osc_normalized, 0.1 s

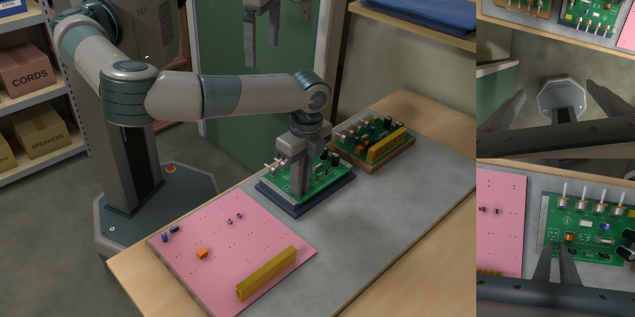R 685 -240 65, 1 0 -100, 38 92 0, 15. L 471 -2 265, 0 0 -100, 0 -100 0, 128. Base. Camera 909 -940 753, -37 67 -64, 88 47 -2

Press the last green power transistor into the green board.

[-0.003, -0.001, -0.019, 0.000, 0.000, 0.000, 1.00, -0.002, 0.000, 0.001, 0.000, 0.000, 0.000, -1.00, 0.000, 0.000, 0.000]
